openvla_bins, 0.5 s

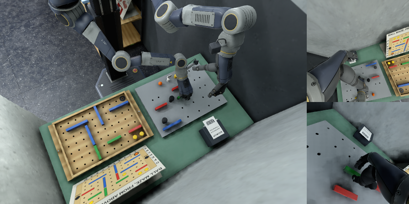R 189 -50 1093, -9 38 92, 49 82 -29, 25, tips 15 27 125, 23 66 126, 6 67 125, -10 40 66, -21 40 60. L 188 -77 667, -48 23 85, -55 -83 -8, 96, tips 15 12 123, 21 -106 124, 4 -106 125, -13 -107 122, -28 -104 102. Base. Camera 1035, 8 -38 -92

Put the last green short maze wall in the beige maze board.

127 133 140 128 128 128 17 128 131 128 128 122 128 128 122 128 128 128 128 128 128 128 128 128 128 128 128 128 255 128 128 128 128 128 128 128 128 128 128 128 128 128 128 128 128 128 128
